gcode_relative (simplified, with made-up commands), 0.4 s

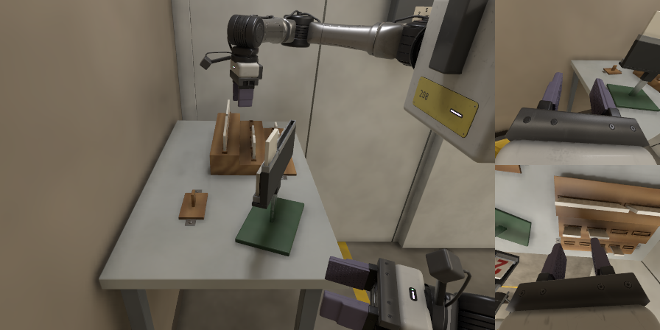R 517 -191 213, 4 0 -100, 28 -96 1, 43. L 399 367 143, 94 -35 1, -35 -94 0, 48. Base. Camera 523 624 474, -3 -87 -50, -100 2 2

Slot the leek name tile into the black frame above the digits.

T1 G91 G1 X16.8 Y-64.9 Z-10.3 A0.8 B0.6 C-37.0 S42.9
